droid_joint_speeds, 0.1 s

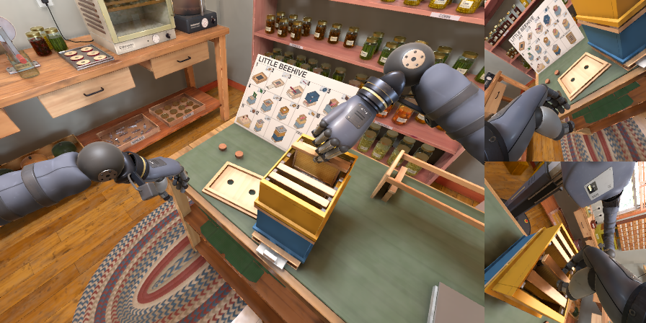R joints 65 59 -48 101 121 -93 -100, 465 -225 1070, 31 30 -90, -72 70 -1, 5, tips 16 32 124, 16 60 125, 7 45 63, -10 42 56, -22 42 51. L joints 69 53 -79 116 64 -55 21, 501 128 934, 0 0 -100, -71 71 0, 24, tips 15 -27 124, 21 -66 125, 4 -66 125, -12 -67 122, -28 -68 109. Torso joints 707. Base. Camera 130 -9 1420, 69 -8 -72, -11 -99 0

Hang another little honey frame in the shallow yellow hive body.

[-0.15, 0.08, 0.05, 0.11, -0.08, 0.19, -0.18, 1.00, 0.000, 0.000, 0.000, 0.000, 0.000, 0.000, 0.000, 0.000, 0.000, 0.000, 0.000, 0.000, 0.000, 0.000, 0.000, 0.00, 0.00, 0.00, 0.00, 0.00, 0.00, 0.00, 0.76, 0.000, 0.000, 0.000, 0.000, 0.000, 0.000, 0.000, 0.000, 0.000, 0.000, 0.000, 0.000, 0.000, 0.000, 0.000, 0.000, 0.000, 0.000, 0.00]
